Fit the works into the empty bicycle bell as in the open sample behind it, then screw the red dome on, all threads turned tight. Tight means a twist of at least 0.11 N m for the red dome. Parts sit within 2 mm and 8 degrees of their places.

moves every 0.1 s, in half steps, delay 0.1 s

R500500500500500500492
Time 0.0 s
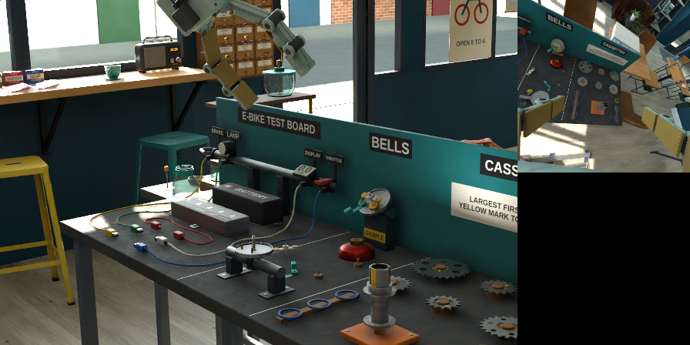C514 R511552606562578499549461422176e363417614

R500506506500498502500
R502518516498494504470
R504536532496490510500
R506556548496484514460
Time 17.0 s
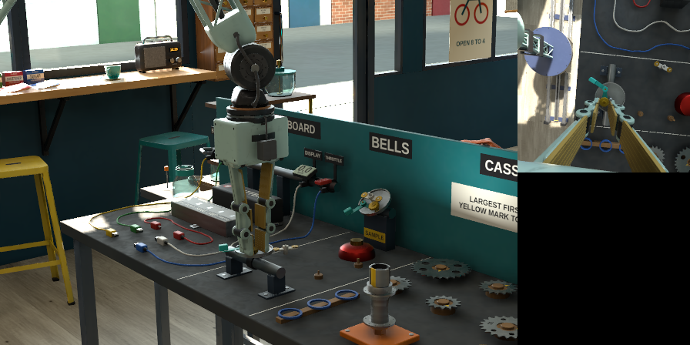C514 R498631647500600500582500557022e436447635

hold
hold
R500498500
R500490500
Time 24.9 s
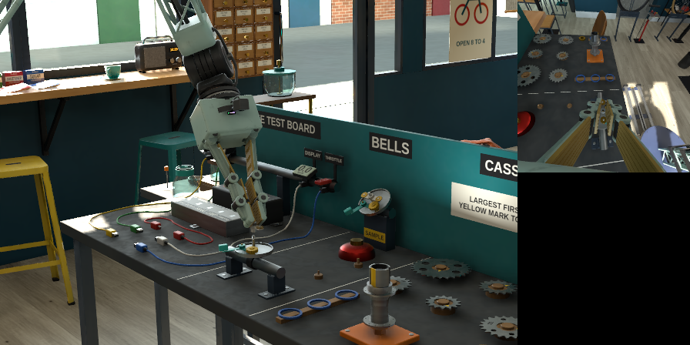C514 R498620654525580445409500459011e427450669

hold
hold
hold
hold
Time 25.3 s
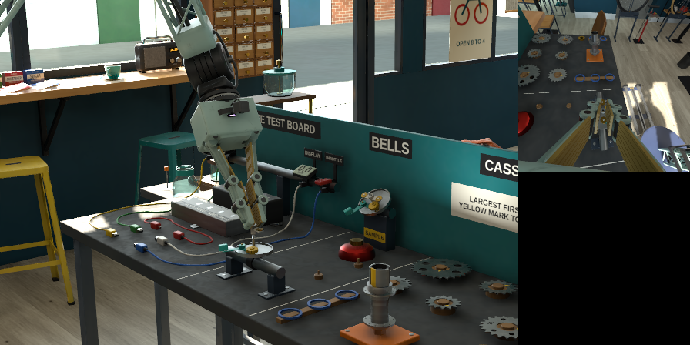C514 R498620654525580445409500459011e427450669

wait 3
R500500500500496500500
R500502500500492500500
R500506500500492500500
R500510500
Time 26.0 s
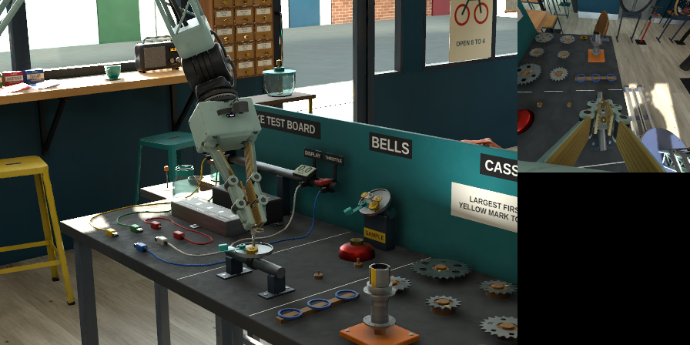C514 R498621654527580446411500455011e427450669

R498510502
R498508504
R498508504
R500510502502500500500
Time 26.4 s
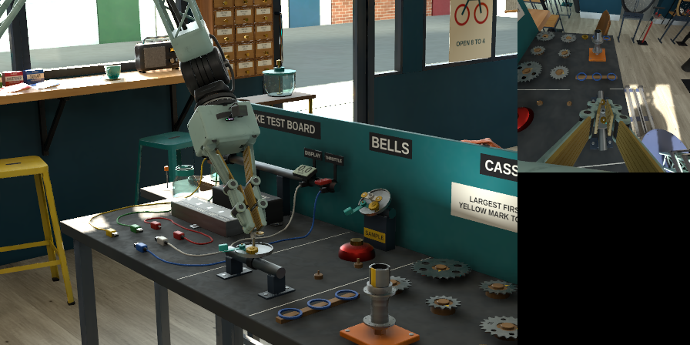C514 R498623654527579445411500455011e428451670

R500512500
R500516498
R500518500
hold
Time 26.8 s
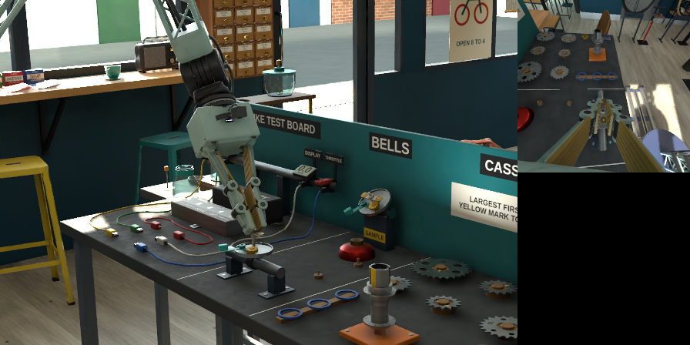C514 R498624654528580446411500455011e429452670

hold
hold
R502508500
R500516498
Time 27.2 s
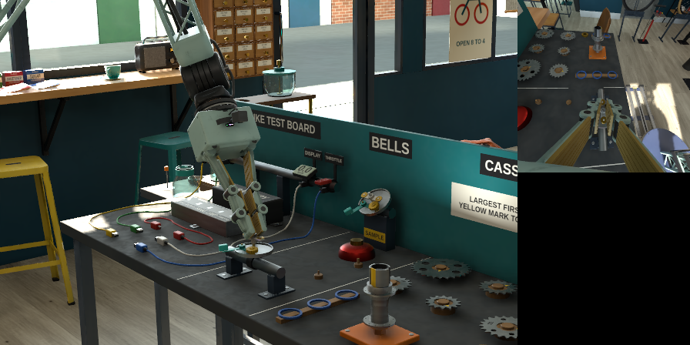C514 R498625654527580446411500455011e430453671

R502516500
R500510500
R500506500
hold
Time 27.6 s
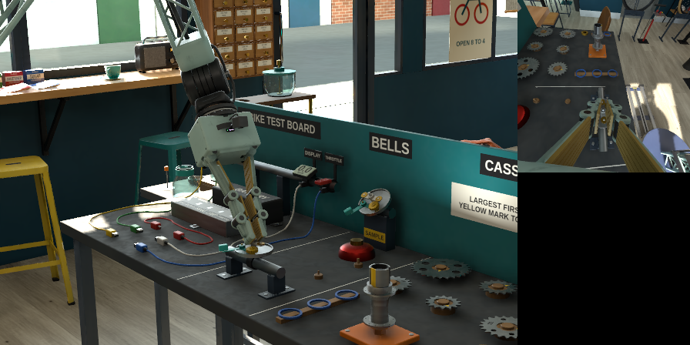C514 R498628654527580446411500455011e431454672

hold
R500502500500500502510
R500502500500500500507
hold
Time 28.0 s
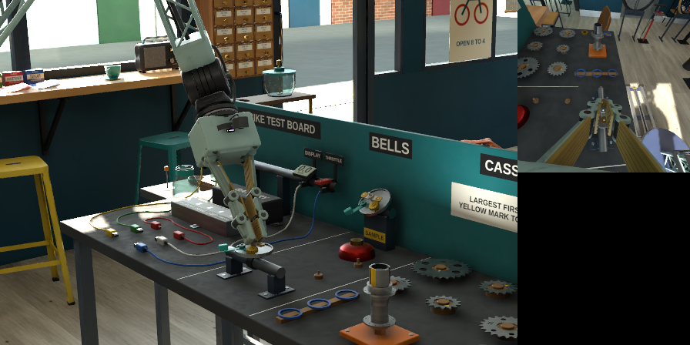C514 R498628654527580446411500455021e431454672

hold
R500494500
R500488500
R504476504502504502500
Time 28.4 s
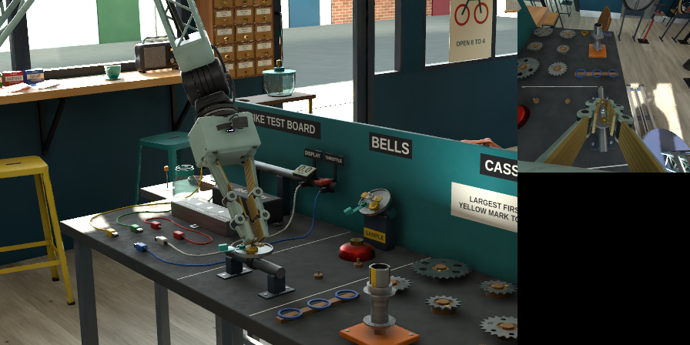C514 R498627654527580446411500455019e431453671

R508464512504508502500
R522458526510516504507
R538458542516526506500
R564468554522536508514
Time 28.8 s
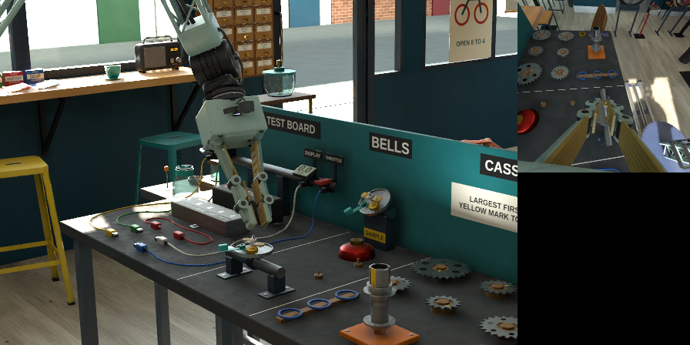C514 R502619659519584449406501465026e429450667

R584482566528546508500
R600496572534550506507
R610508572536552502500
R614514568538552496500
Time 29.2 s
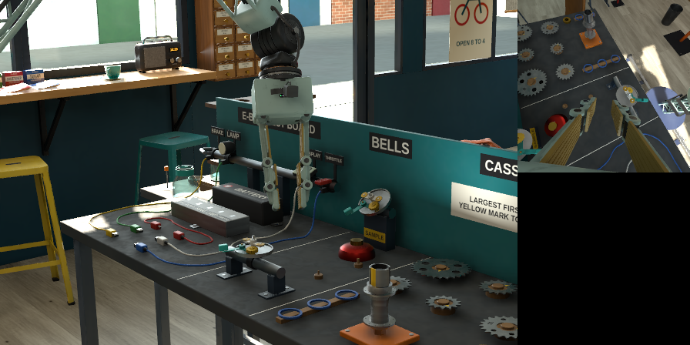C514 R522616674499594465400499501040e442459664

R616522566538552492503
R608526560536548490500
R600532554534544488500
R582538542528538486500
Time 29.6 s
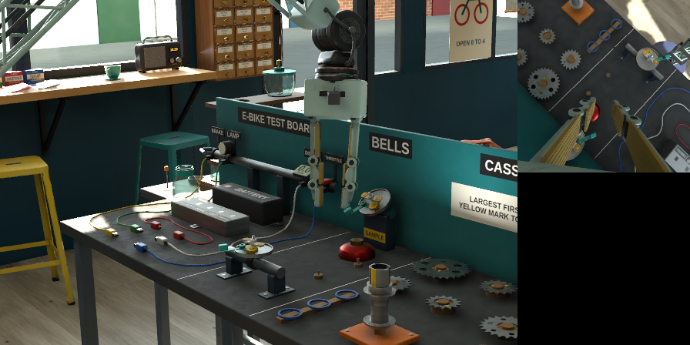C514 R545621686495599489407499536043e457472660

R560540530522528488500
R534538518514516490500
R516532508508508492500
R502526502
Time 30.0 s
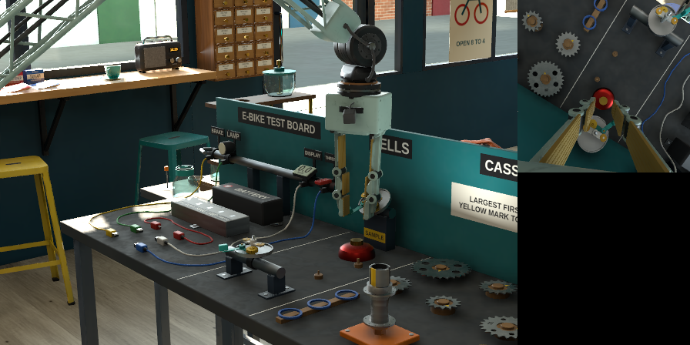C514 R553629691498600499413499549043e463478659

R500520500
R500512500
R500506500
hold
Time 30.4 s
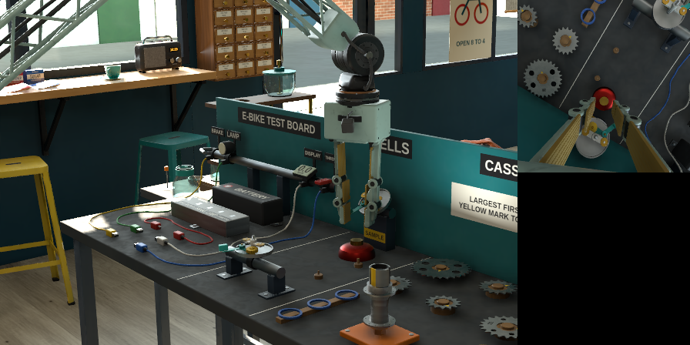C514 R553631691500600500413500549043e463478659

hold
R500508500
R498516500
R498530500
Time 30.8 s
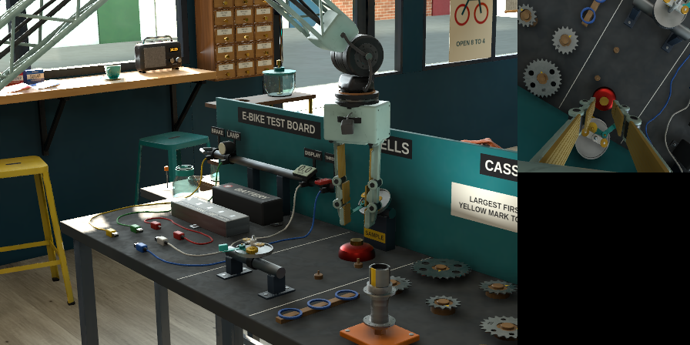C514 R553633691500600500413500549043e464479659

R498536500
R500538500
R500532500
R498524500
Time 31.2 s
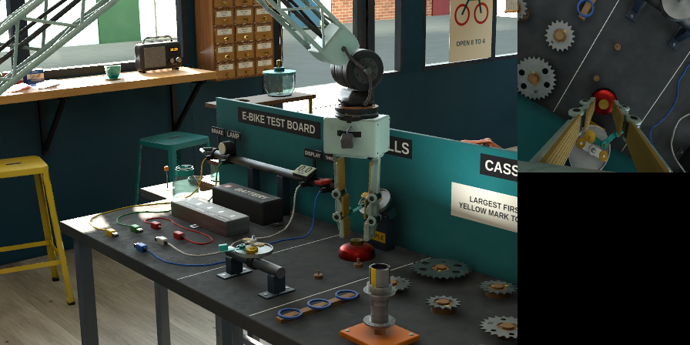C514 R553641691500600500413500549043e466482660

R500516500
R500506500
hold
R500498500500500500474
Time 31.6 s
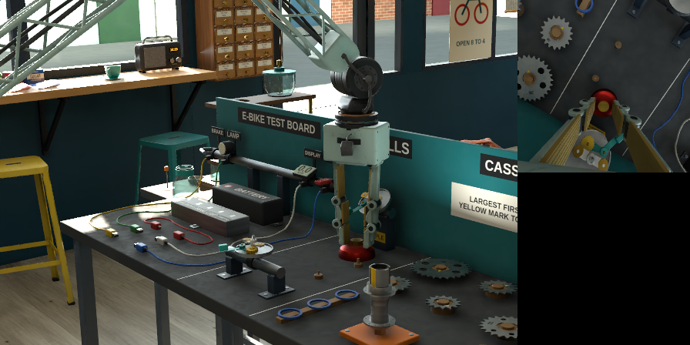C514 R553643691500600500413500549043e467483660

R500500500
hold
hold
hold
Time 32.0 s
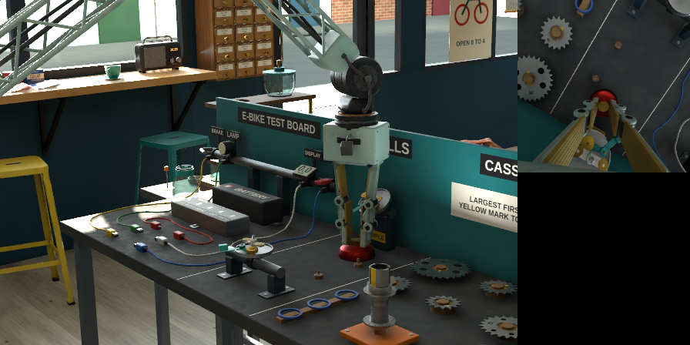C514 R553643691500600500413500549026e467483660

hold
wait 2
R496494498500498500500
R490486492500496500500
R478474484502486500500
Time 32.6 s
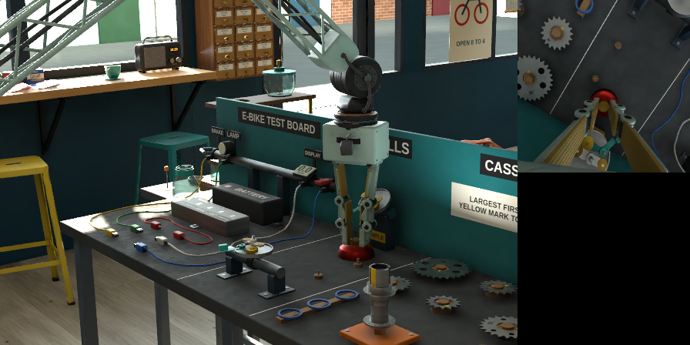C514 R552641690500600500412500548025e466482660

R466466476500472500500
R454458468500456500500
R448454462500442502500
R442454458498432504500
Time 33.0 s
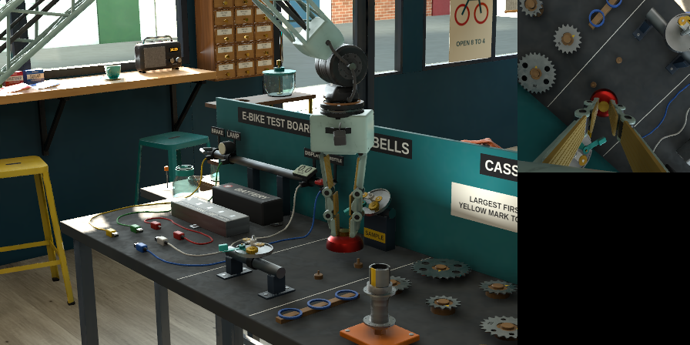C514 R541632683502600501401502513025e458470655

R438458456498426504500
R434462456498424504500
R434464454498424504500
R434466454498426504500
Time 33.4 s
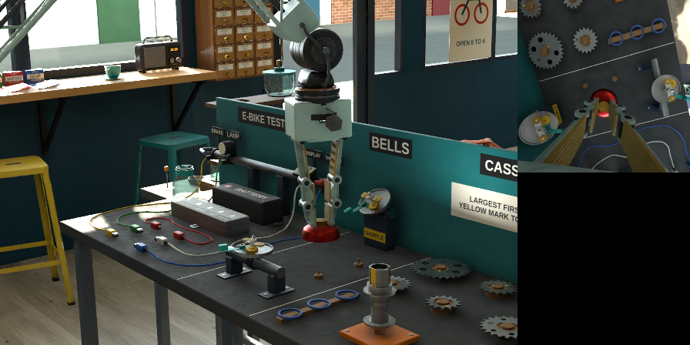C514 R529625675502600501407502464025e447458648

R434466454496424504500
R434468454498424502500
R434470454498424502500
R432472452498426504500
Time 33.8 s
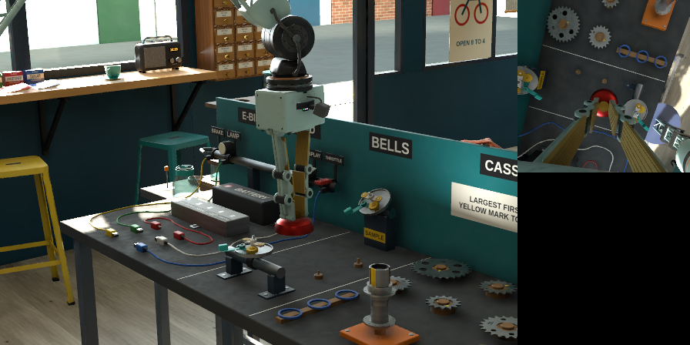C514 R513618664502600501446502416025e436448642

R434472454496426504500
R440480458496432504500
R448488464498440504500
R462500472498456504500
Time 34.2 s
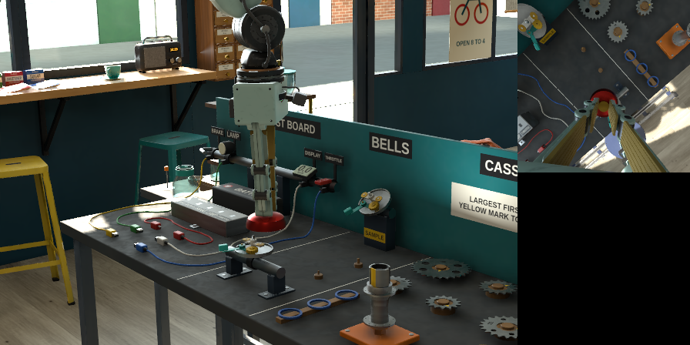C514 R502614656501600501487501401025e426440637

R474506482498470504500
R486512490498484502500
R496512496
R500510500
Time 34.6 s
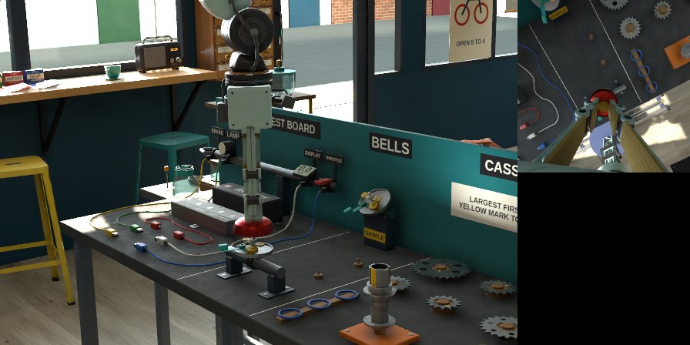C514 R498616653500600500501500400025e425440636

hold
R500502500
hold
hold
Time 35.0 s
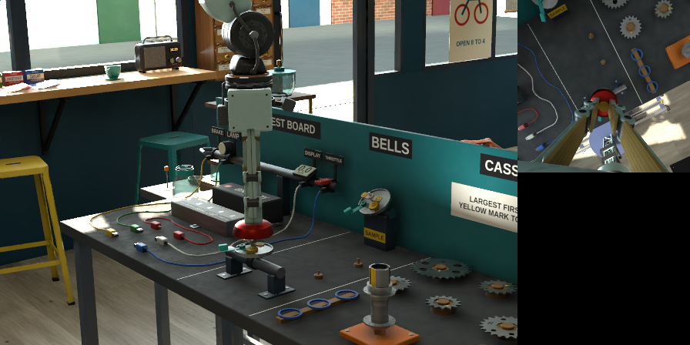C514 R498617653500600500501500400025e426440636

R500502500
R500506500
R500514500
R500520502
R500522502
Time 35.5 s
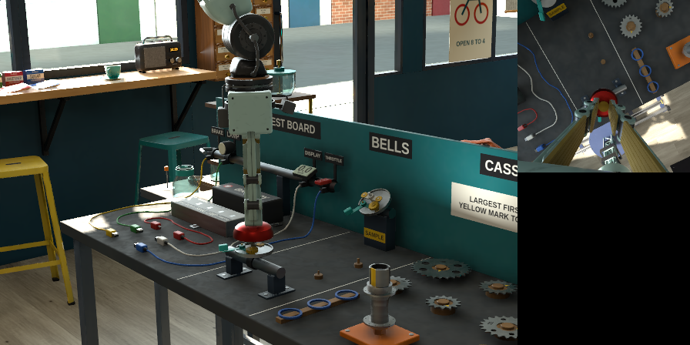C514 R498619653500600500501500400025e428442637

R500520500
R500514498
R500508500500502500500
R500504500500512500500
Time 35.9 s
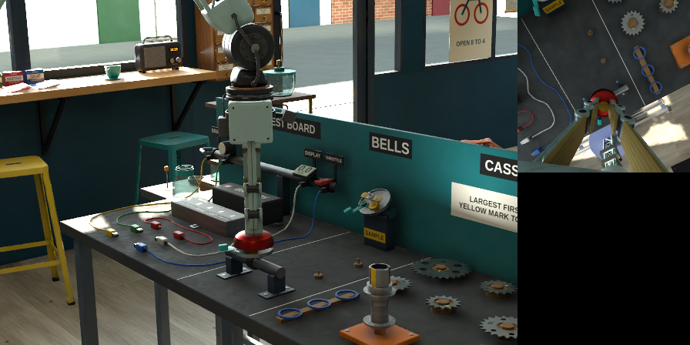C514 R498622654500600500501500400025e430443637

R500504500500526500500
R500504500500550500500
R500504500500570500500
R500504500500580500500
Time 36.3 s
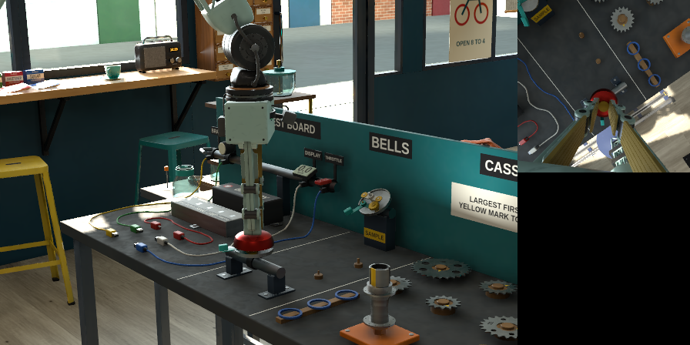C514 R498622653500600500474500403025e430443637

R500504498500582500500
R500504498500582500500
R500504498500584500500
R500504500500584500500
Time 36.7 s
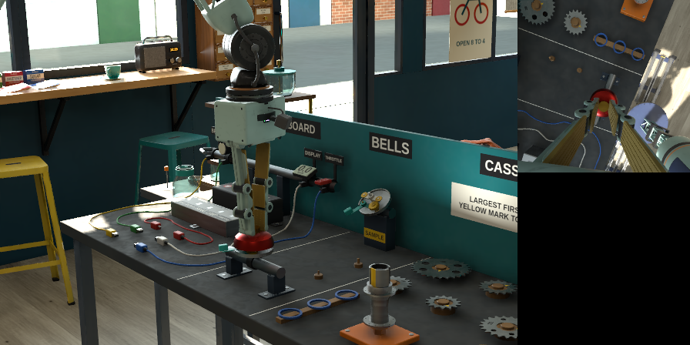C514 R498622653500600500424500435025e430443637

R500504500500582500500
R500504498500582500500
R500504498500582500500
R500504498500582500500
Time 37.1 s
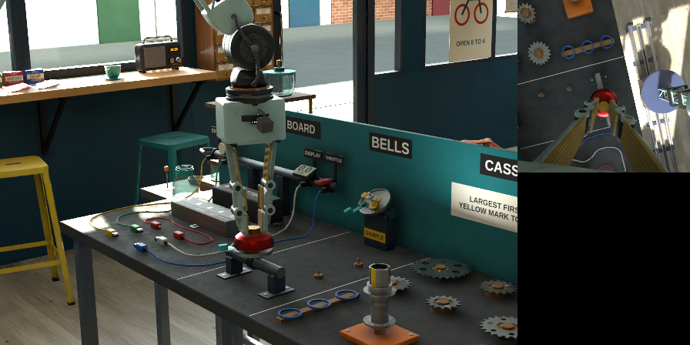C514 R498623653500600500400500491025e430443637

R500504500500582500500
R500504500500584500500
R498504498500582500500
R498504498500582500500
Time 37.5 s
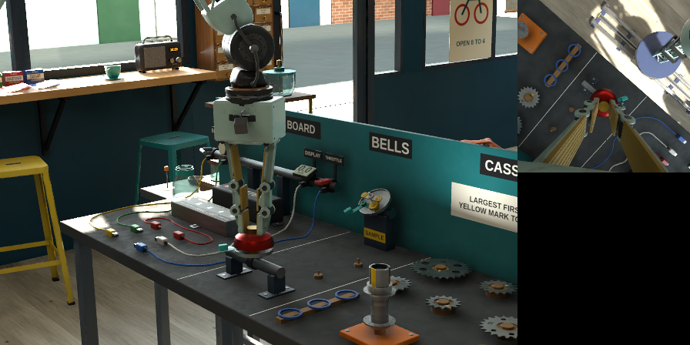C514 R498623653500600500417500556025e430443637

R498504498500582500500
R498502500500582500500
R498502500500582500500
R498502500500584500500
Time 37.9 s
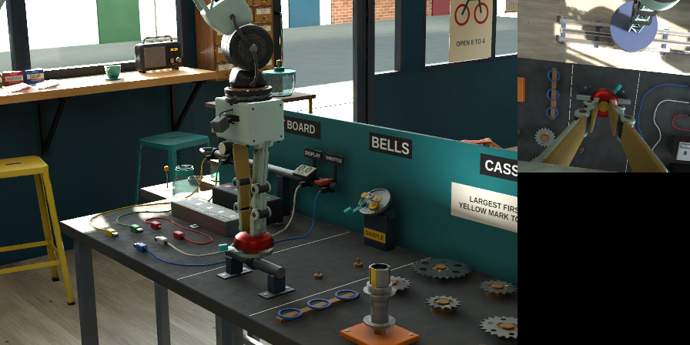C514 R498623653500600500463500593025e430443637

R498502500500584500500
R498502500500582500500
R498502500500582500500
R498502500500582500500
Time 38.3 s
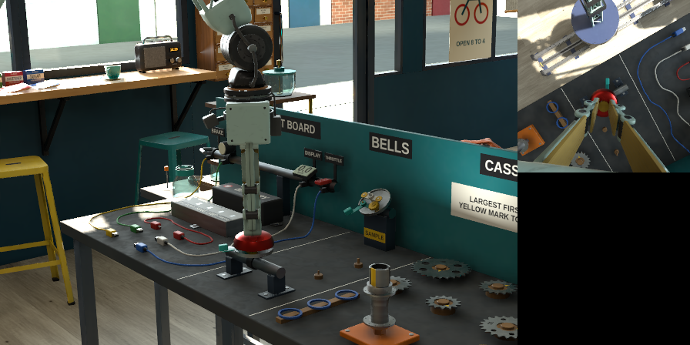C514 R498623654501600500524500597025e430443637

R500502500500582502500
R500502500500582502500
R500502500500584500500
R498502500500582500500
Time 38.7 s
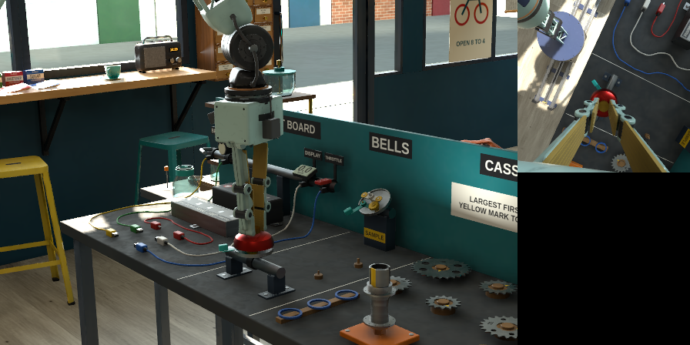C514 R498623654500600500570500572025e430443637

R500502500500582500500
R500502500502582500500
R500502500500582500500
R500502500500582500500
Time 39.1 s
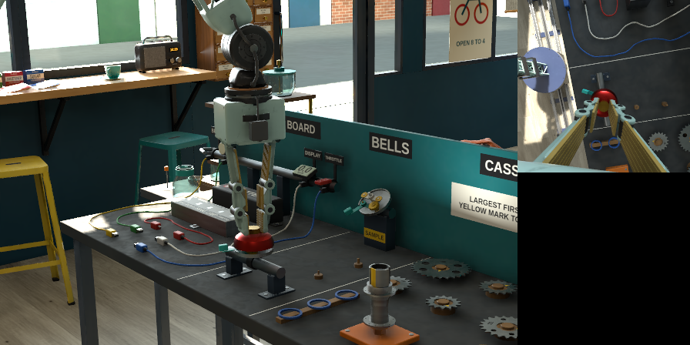C514 R498623654500600500598500518025e430443637

R500502500500580500500
R500502500502580500500
R500502500502582500500
R500502500500582500500
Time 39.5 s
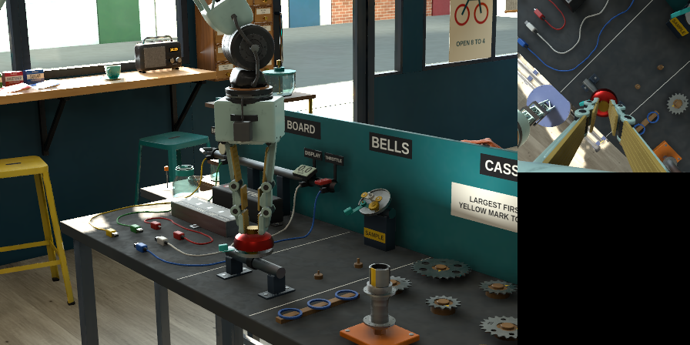C514 R498623654500600500588500452025e430443637

R500502500500582500500
R500502500500580500500
R500502500500568500500
R500502500500538500500
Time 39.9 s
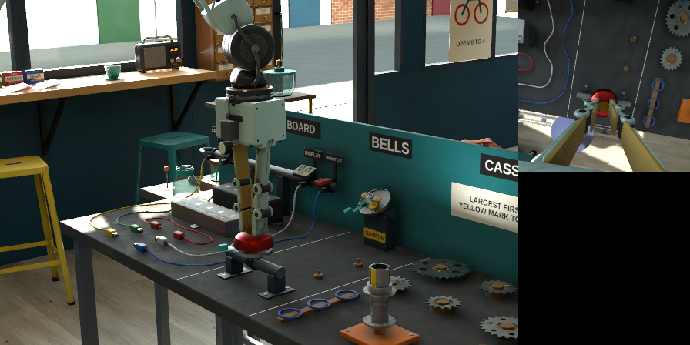C514 R498623654500600500548500412025e430443637

hold
hold
R500502500500494500510
R498502498500482500507
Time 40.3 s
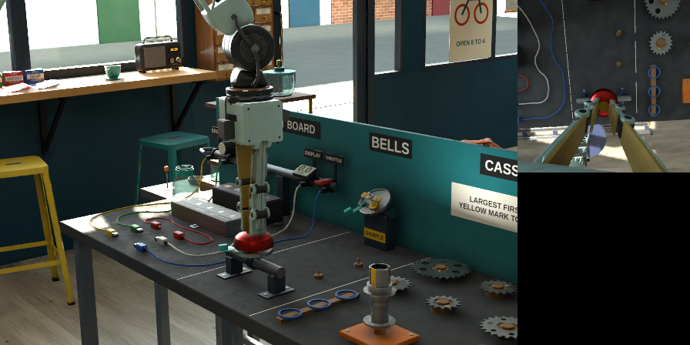C514 R498623654500600500543500410025e430443637

R498502498500456500500
R498500500500432500500
R500500500500418500500
R500500500500416500500
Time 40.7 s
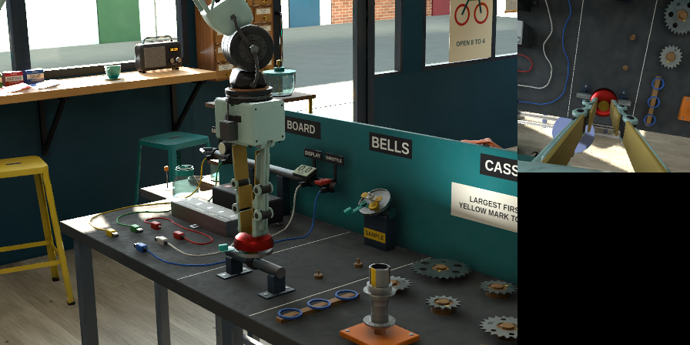C514 R498623654500600500573500432033e430443637

R500500500500418500500
R500500500500418500500
R500500500500416500500
R500500500500418500500
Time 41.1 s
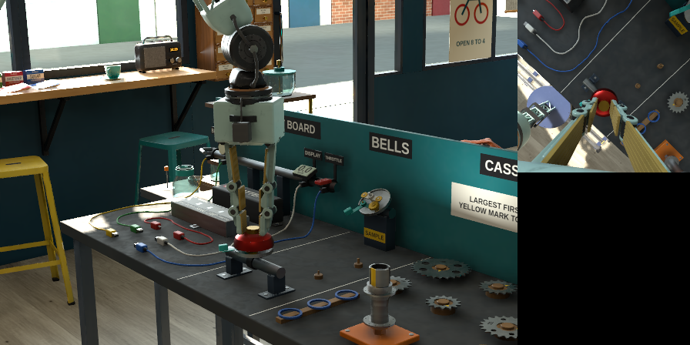C514 R498623653500600500599500487033e430443637

R500500500500418500500
R500500500500418500500
R502500500500418500500
R500500500500418500500
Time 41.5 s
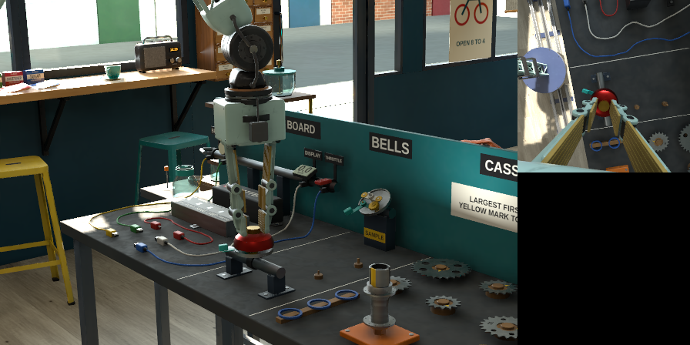C514 R498623653500600500588500547033e430443637

R500500500500416500500
R500500500500416500500
R500500500500418500500
R500500500500418500500
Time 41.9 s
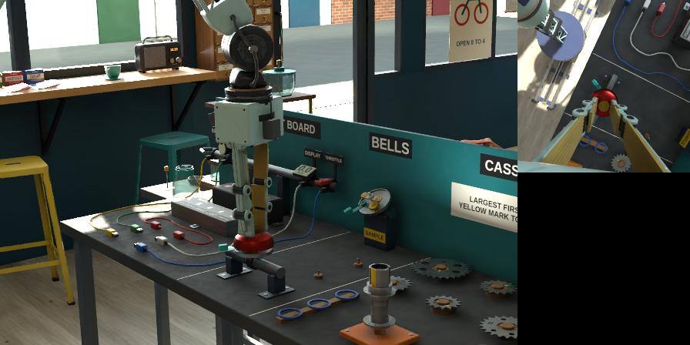C514 R498623653500600500537500593033e430443637

R500500500500418500500
R500500500500418500500
R500500500500418500500
R500500500500418500500
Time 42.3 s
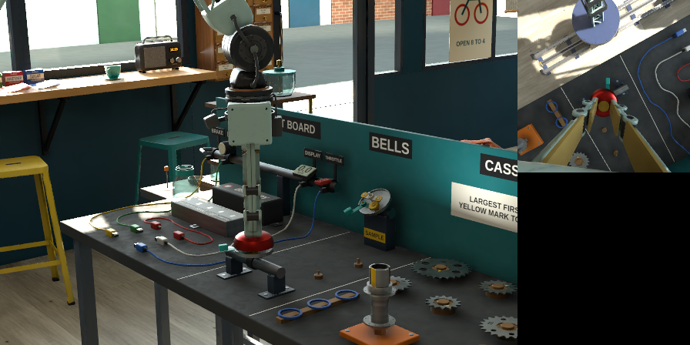C514 R498623654500600500485500599033e430443637

R500500500500418500500
R500500500500418500500
R500500500500418500500
R500500500500418500500
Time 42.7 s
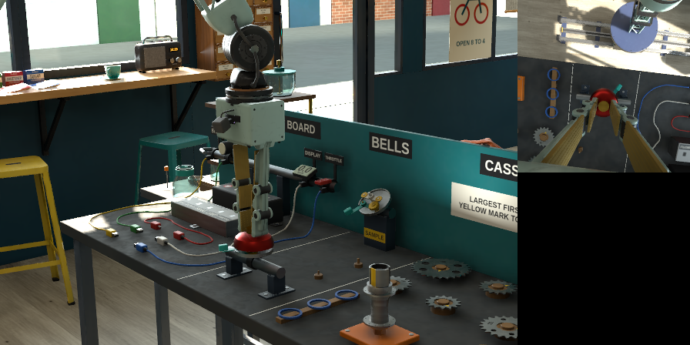C514 R498623653500600500430500572033e430443637

R500500500500418498500
R500500500500418498500
R500500500500418500500
R500500500500418500500
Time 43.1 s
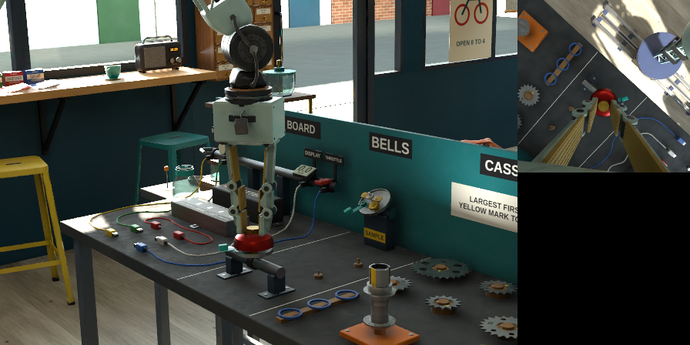C514 R498623654500600500402500518033e430443637

R500500500500416500500
R500500500500416500500
R500500500500418500500
R500500500500418500500
